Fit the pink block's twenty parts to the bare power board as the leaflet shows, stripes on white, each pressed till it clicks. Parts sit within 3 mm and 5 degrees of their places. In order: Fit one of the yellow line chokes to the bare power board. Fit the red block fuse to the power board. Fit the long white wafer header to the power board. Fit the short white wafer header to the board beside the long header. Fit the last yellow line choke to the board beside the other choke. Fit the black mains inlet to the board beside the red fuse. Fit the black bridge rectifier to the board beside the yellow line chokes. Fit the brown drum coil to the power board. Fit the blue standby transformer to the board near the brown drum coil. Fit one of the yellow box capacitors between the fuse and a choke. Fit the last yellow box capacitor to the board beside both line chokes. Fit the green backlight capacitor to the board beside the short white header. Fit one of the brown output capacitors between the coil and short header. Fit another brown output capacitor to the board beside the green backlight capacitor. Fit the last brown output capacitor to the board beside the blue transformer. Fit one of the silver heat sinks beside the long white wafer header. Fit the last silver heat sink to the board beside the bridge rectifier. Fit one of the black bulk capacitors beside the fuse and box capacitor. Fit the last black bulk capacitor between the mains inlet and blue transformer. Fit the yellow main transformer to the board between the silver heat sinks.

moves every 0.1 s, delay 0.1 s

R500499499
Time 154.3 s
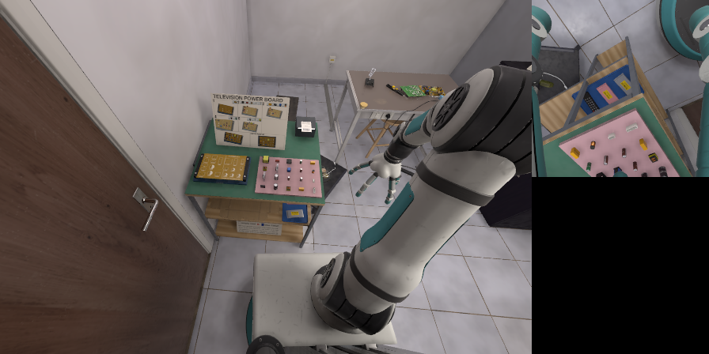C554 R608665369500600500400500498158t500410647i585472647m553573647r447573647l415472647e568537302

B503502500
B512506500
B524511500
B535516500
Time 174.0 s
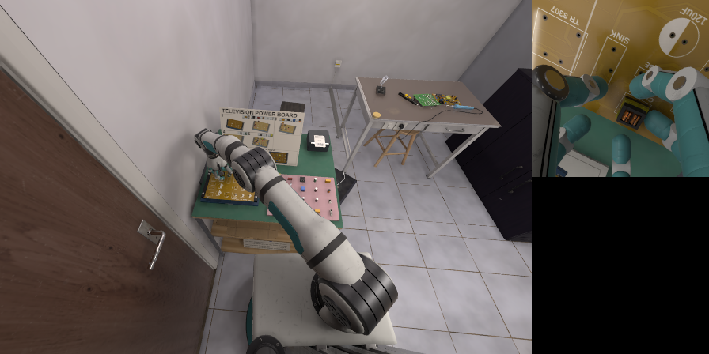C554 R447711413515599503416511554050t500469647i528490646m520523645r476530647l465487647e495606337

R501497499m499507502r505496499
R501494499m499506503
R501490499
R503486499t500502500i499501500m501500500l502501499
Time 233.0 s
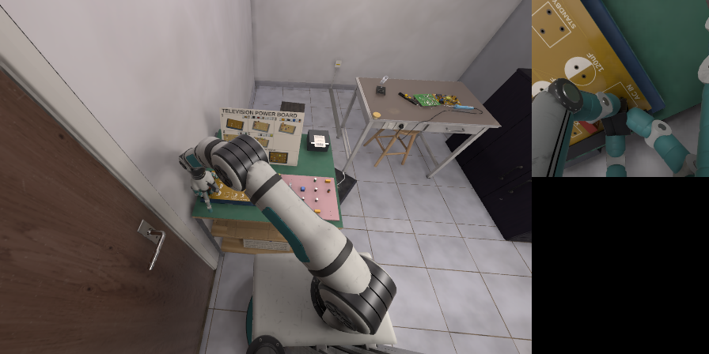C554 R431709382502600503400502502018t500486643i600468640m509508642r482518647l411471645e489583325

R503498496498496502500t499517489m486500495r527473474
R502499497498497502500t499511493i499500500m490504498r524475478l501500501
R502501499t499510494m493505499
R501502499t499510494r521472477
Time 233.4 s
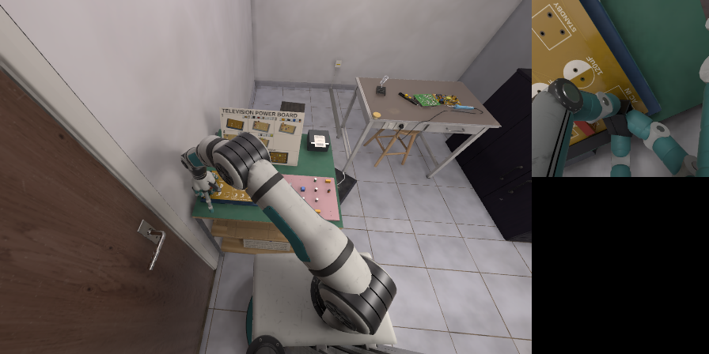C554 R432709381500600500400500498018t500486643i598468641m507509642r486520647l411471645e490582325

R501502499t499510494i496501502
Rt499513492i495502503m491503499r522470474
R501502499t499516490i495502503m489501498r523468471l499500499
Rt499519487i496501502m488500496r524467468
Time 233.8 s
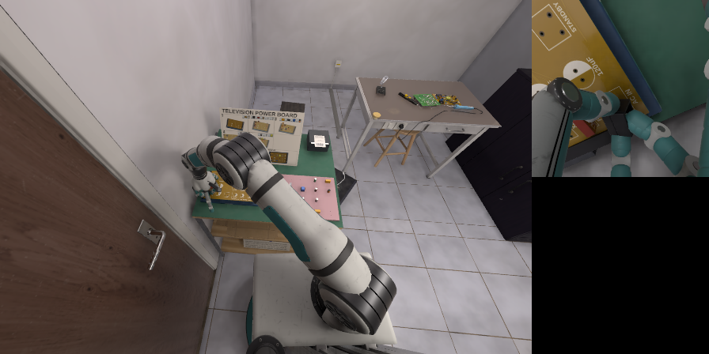C554 R432709381499600500400499498017t500485643i594470643m507509642r487520646l412471646e490583325

Rt499519488
Rt499519488i498501501r523468470
R501499499t499519488i498501501m489502497r522469472
R501497499500499500500t499519487i498501501r523468471
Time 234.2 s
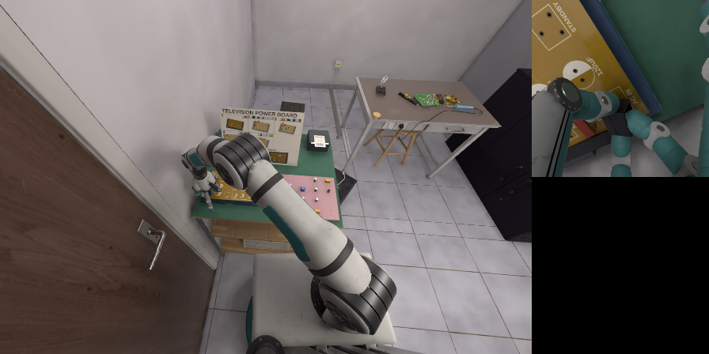C554 R432709381499600500400499498017t500485643i591470644m507509642r487520646l411471645e490583325

R502497498500495500500t499517490i498501501m490505499r522470473l501500500
R504498498501492500500t498511494i497501501m493509501r519473478l501500501
R504498498501491500500t498511494m494509501
R503498498501490500500t498512493i499500500m494506500r520470474
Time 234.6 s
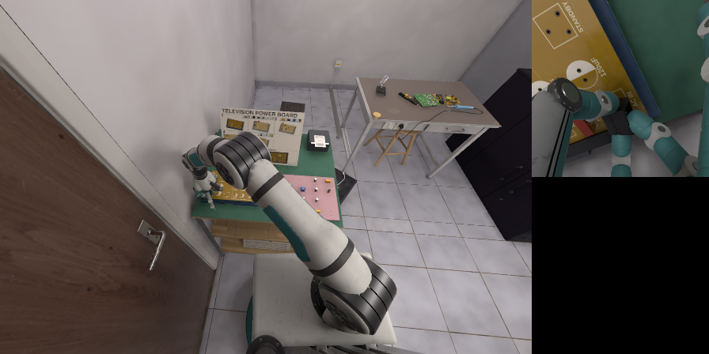C554 R433709380499600501401499488020t500484644i588472646m507513644r487519646l411471645e490581325

R503499498501490500500t498512493m494503499
R503500498501491500500t498512493l500501500
R502501499500494500500t498514492m494502499r520470474
R501501499500498500500t498515491m494503499
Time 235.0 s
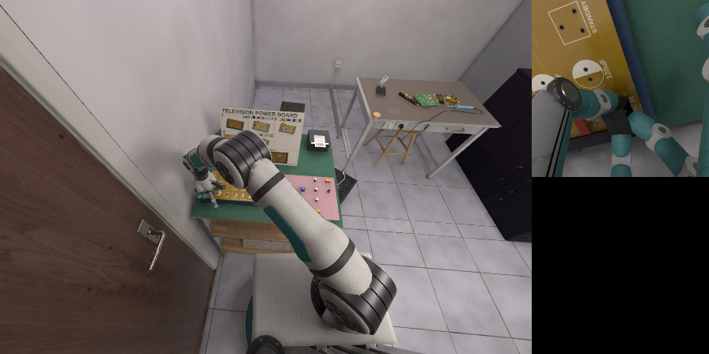C554 R433709380499600502403500475019t500483645i588471645m507512644r488519645l411470645e491581325

R501502499t498516490m493502499r521469472
R501503499t498519488m492500498r522467470
Rt498522486m491498496r523466467
Rt498522486r522467468
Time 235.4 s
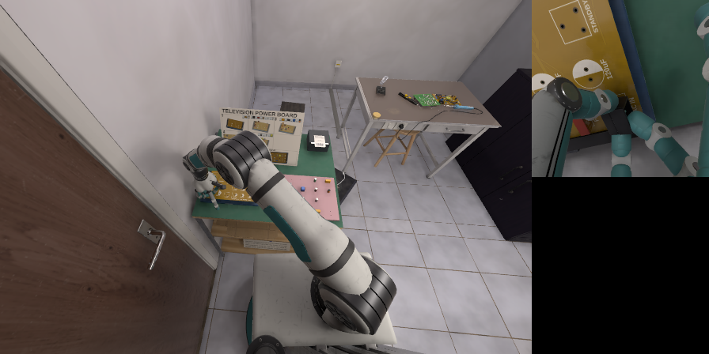C554 R433709381499600503403500475019t500483644i588471645m507512644r488518645l411470645e490581325

Rt498522486r521468470
Rt498522485m492499497
Rt498522485m492500497
R501499499t498522486m492500498r521467470
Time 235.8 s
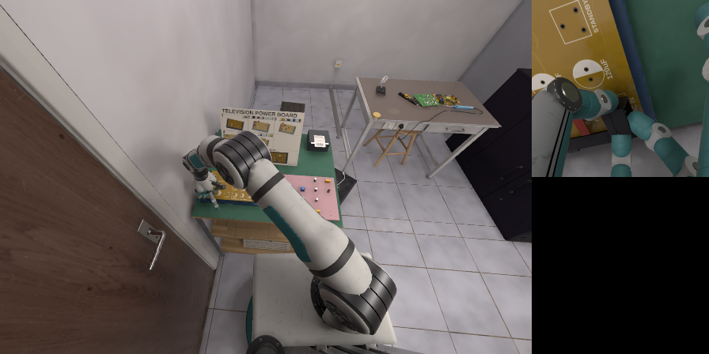C554 R433709381499600503403500475019t500483644i588471645m507512644r488518645l411470645e490581325

R501496499501500500500t498521486
R501496499504500500500t498521486r520468471
R501497498506500500500t498521486
R501498498507501500500t498521486m493500498r520467470
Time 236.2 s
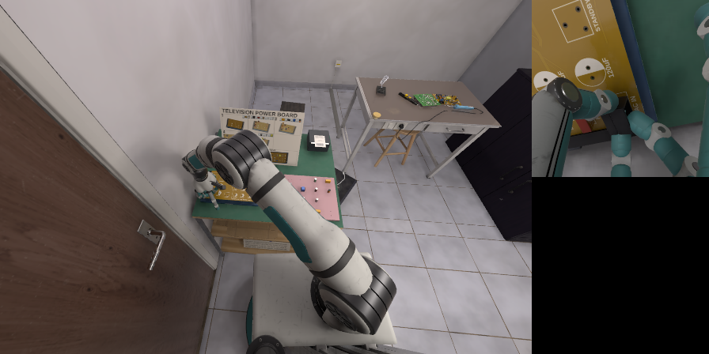C554 R433708380500600508403502475019t500483644i588471645m507512644r488518645l411471645e490579323

R500499499508501500500t498521486
R500499499508500500500t498521486
R500499498508500500500t498522486m493501498
R500499499508501500500t498522485
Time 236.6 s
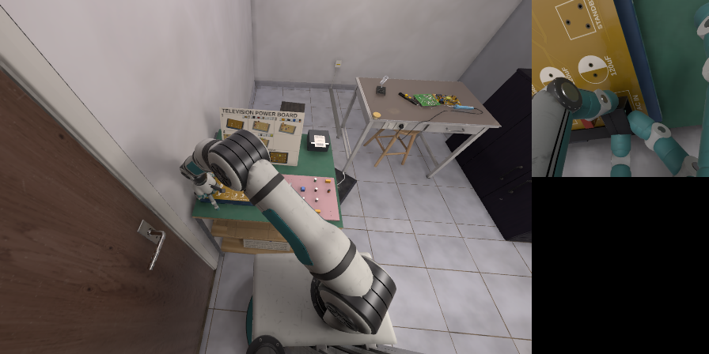C554 R433709380500598519403504476019t500483644i588471645m507512644r487518645l411471645e489576320

R500500499508501500500t498521485m494501498
R500502498t498521485
R501503498t498521486
R502503500t498521486m494502499r520468471
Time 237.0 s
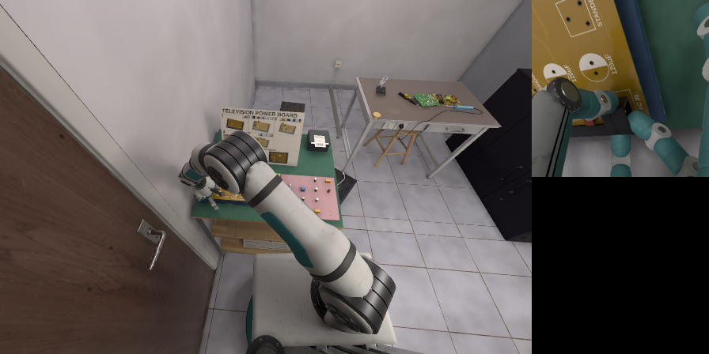C554 R433710381500597526403506477019t500483644i588471645m507512644r487518645l411471645e488576319

R501502500t498521486
R501501499t498521486
Rt498521486r520467470
R501499499t498521486m495502499
